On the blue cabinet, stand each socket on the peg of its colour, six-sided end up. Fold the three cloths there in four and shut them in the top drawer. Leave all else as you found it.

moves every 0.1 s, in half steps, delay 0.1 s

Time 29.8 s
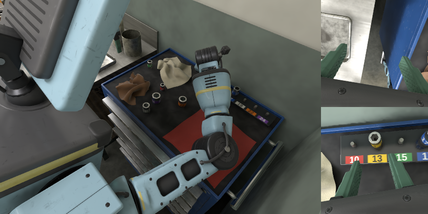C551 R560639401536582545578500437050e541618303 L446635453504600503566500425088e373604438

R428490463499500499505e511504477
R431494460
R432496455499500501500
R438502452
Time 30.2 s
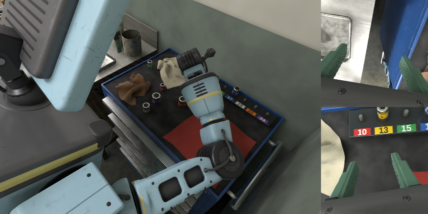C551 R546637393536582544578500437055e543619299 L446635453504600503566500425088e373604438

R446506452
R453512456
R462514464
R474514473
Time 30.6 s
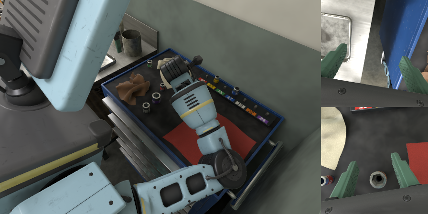C551 R533638382536582544578500437055e544623294 L446635453504600503566500425088e373604438

R481510482
R490506490e503498494
hold
hold
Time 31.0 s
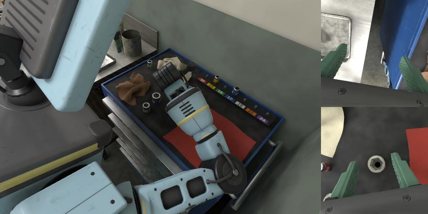C551 R529640379535582544578500437055e545624292 L446635453504600503566500425088e373604438

hold
R501510501
R503524503
R504536504
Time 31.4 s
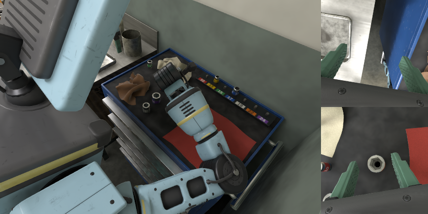C551 R530641379535582544578500437055e545624292 L446635453504600503566500425088e373604438

R506540505
R504538504
R503530503
R501516501
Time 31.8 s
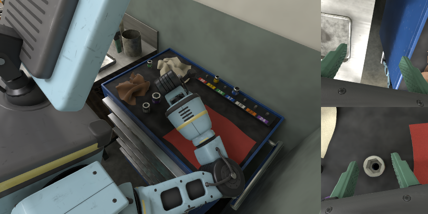C551 R531650380535583544578500437055e544629290 L446635453504600503566500425088e373604438

R499510501
R499504501
hold
hold
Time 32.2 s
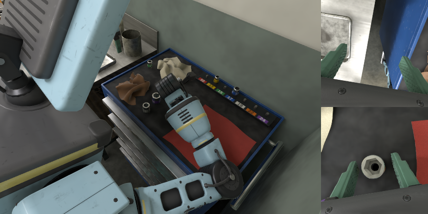C551 R531652380535583544578500437055e544630290 L446635453504600503566500425088e373604438

R500500500500500500460
R500500500500500500460
R500500500500500500460
R500500500500500500465
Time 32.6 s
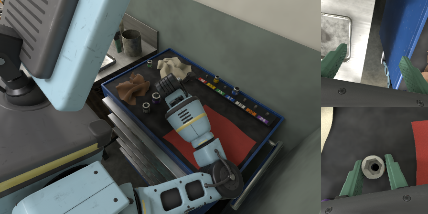C551 R531652380535583544578500437032e544630290 L446635453504600503566500425088e373604438

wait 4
R506490503
R511478505
R520464508
R529458510
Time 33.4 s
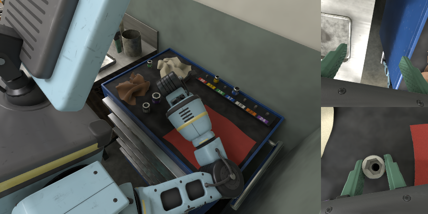C551 R533649381535583544578500437032e544628291 L446635453504600503566500425088e373604438

R543462510500504500500
R554470507500508500500e508474497
R565476504501510499500
R574480498501512499500
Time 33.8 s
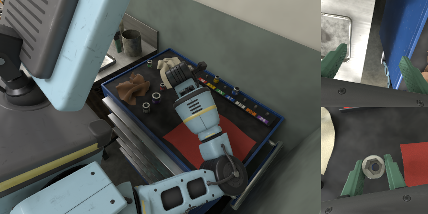C551 R543641383537583542575500434032e546622291 L446635453504600503566500425088e373604438

R580484493500514500500
R586486490500514500500
R587488489501514499500
R587490486501514499500
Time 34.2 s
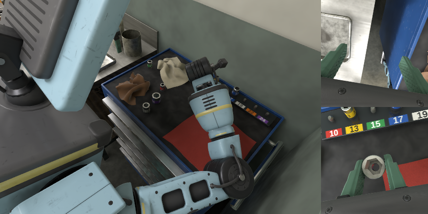C551 R561638381541583538568500427032e547620288 L446635453504600503566500425088e373604438

R589492485500514500500
R586494485500512500500e507482493
R586498485501510499500
R586502485501508499500
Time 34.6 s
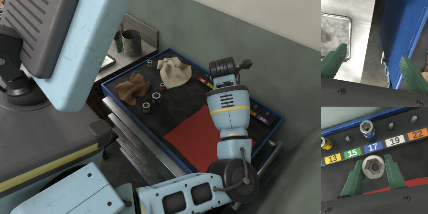C551 R580637377544583534561500421032e548617286 L446635453504600503566500425088e373604438

R587506483500506500500
R584510483500504500500
R573512486501504499500
R559514492500504497500
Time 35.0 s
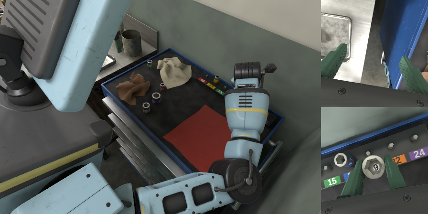C551 R599639374546583533557501418032e548616287 L446635453504600503566500425088e373604438

R541514497
R526514502
R516512501
R509508503
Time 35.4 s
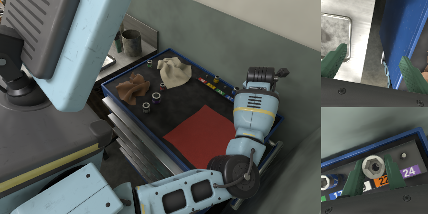C551 R608642373547583532556500417032e547616290 L446635453504600503566500425088e373604438

hold
hold
hold
R500500500
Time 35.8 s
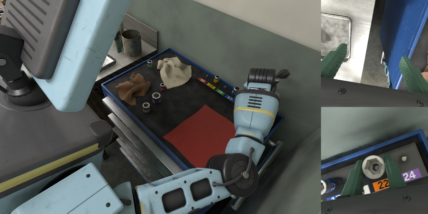C551 R608643373547582532556500417032e547616290 L446635453504600503566500425088e373604438

R500502500
R500504500
R500506500
R499510499
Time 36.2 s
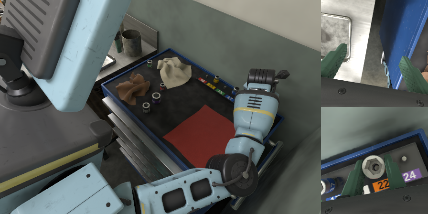C551 R609644373547582532556500417032e547616290 L446635453504600503566500425088e373604438

R499514499
R500514500
R500514500
R499512501
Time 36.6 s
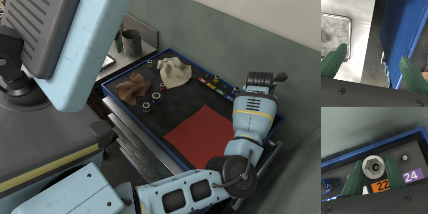C551 R609647373547582532556500417032e547618290 L446635453504600503566500425088e373604438

R500508500
hold
hold
R500502500500500500512
hold
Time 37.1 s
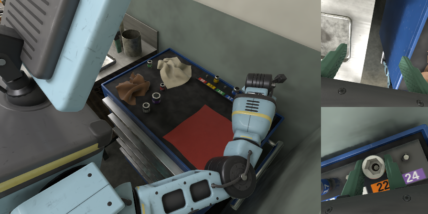C551 R609648373547582532556500417032e547619290 L446635453504600503566500425088e373604438

hold
hold
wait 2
Re503488497
Re505478494
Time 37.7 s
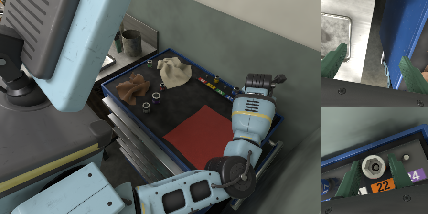C551 R609649373547582532556500417044e547618289 L446635453504600503566500425088e373604438

Re507476493
Re505478494
hold
Re501488499
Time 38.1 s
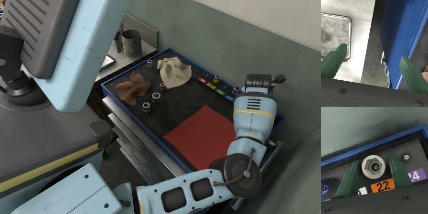C551 R609649373547582532556500417044e548613288 L446635453504600503566500425088e373604438

hold
hold
hold
hold
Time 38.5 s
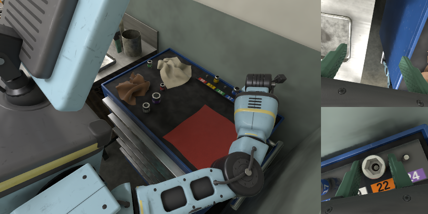C551 R609649373547582532556500417044e548612288 L446635453504600503566500425088e373604438

R494490495
R488478489
R483464486
R475460485
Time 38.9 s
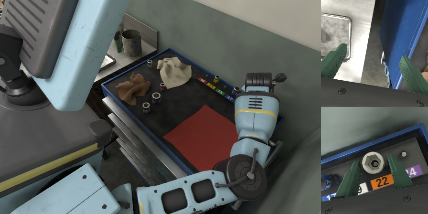C551 R606644371547582532556500417044e549611285 L446635453504600503566500425088e373604438

R464464488
R455472496499496501500
R440478512499494501500
R429482526500494500500
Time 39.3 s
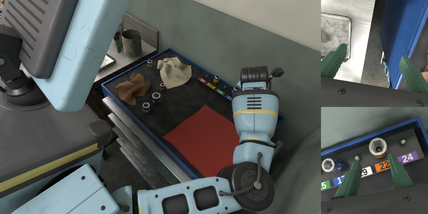C551 R596637371546582533558500419044e550610281 L446635453504600503566500425088e373604438

R419486539500492500500e496492519
R415490544499492501500e494490527
R414492542499494501500e492494531
R415494535500494500500
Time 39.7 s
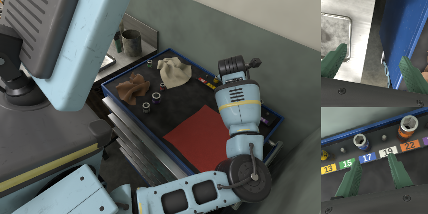C551 R578635380544583535562500422044e549608286 L446635453504600503566500425088e373604438

R416494525500492500500
R420496515500490500503
R418498508499490501500
R417498504499492501504
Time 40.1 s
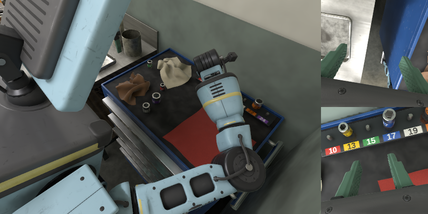C551 R559634384542582538567500426047e548609290 L446635453504600503566500425088e373604438

R414498501500492500500
R414498498500490500500e496496510
R415498494499490501500
R415498491499492501504
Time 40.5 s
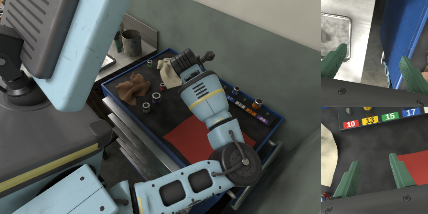C551 R540633384539582541572500431048e547608293 L446635453504600503566500425088e373604438

R416502487500492500500
R417500486500492500500
R420502483499492501500
R422504481499490501500e492498517
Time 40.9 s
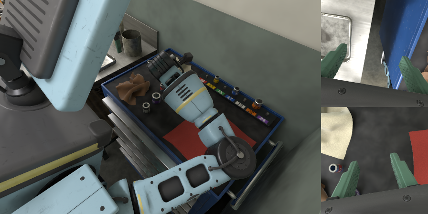C551 R522633381537582543576500436052e545610298 L446635453504600503566500425088e373604438

R423508480500490500500e491500519
R423512477500492500500e489500523
R424516473499492501500e492486520
R427516473500492500500e492478520
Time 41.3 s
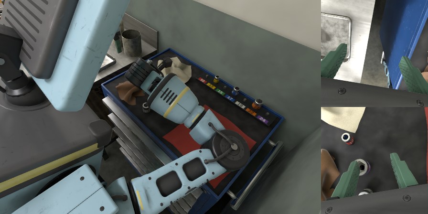C551 R505636376533582546581500441052e543608302 L446635453504600503566500425088e373604438

R437514474500492500500e491476519
R448514476499494501500e491476516
R464510483499496501500e492484512
R476508488499496501500e493496510
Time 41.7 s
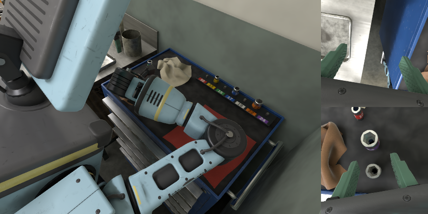C551 R493638371531582547583500445052e541604306 L446635453504600503566500425088e373604438

R487506493
hold
hold
R500500500
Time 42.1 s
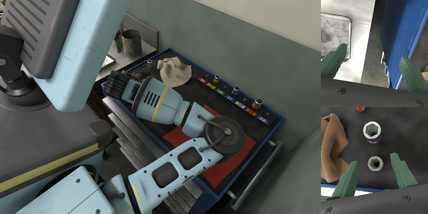C551 R491639370530583547584500446052e541604306 L446635453504600503566500425088e373604438

R500502500
R502514504
R503526508
R505538510
R505546510
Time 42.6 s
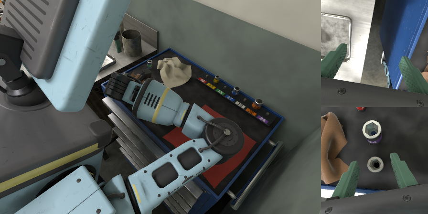C551 R492643371530583547584500446052e541607306 L446635453504600503566500425088e373604438

R504540507
R503530503
R500518503
R500508503
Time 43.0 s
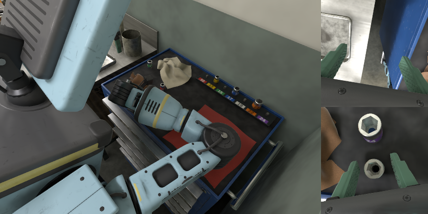C551 R493651372530583547584500446052e541612306 L446635453504600503566500425088e373604438

R500502500
hold
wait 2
R500500500500500500460
R500500500500500500460
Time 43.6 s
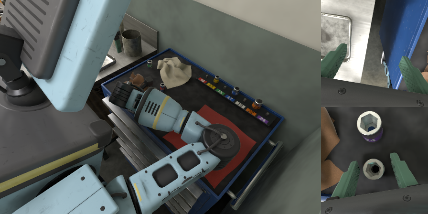C551 R492652373530583547584500446052e541612306 L446635453504600503566500425088e373604438

R500500500500500500460
R500500500500500500466
hold
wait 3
R501488499
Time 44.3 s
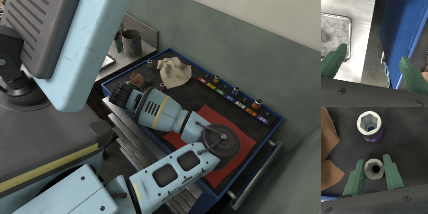C551 R492652373530583547584500446028e541612306 L446635453504600503566500425088e373604438

R506474497
R508458494e503470494
R510450493e507464490
R518454492500502500500
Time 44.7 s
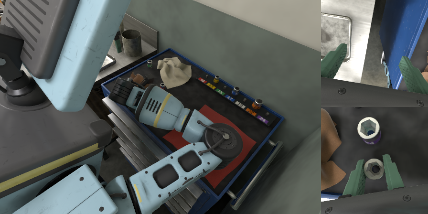C551 R494645372530583547584500446028e542606304 L446635453504600503566500425088e372603438

R531466493500504500500
R548474504500508500500
R564482516501508499500
R576486527501508499500
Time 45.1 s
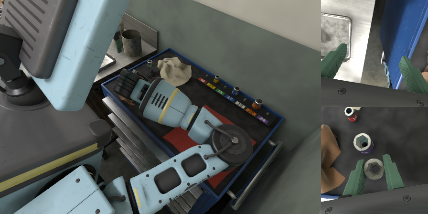C551 R500638371532583546582500443028e544604300 L446635453504600503566500425088e373604438

R587488533500510500500
R592490534500510500500e512494473
R590494533500508500500e509494478
R587496524501506499500e508498480
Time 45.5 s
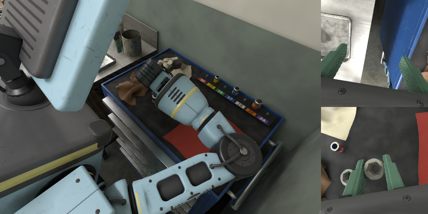C551 R522636378535583543578500437028e547603293 L446635453504600503566500425088e373604438

R581498516501506499500e509500476
R578498510501506499500
R578498507500506500500
R581500505500508500500
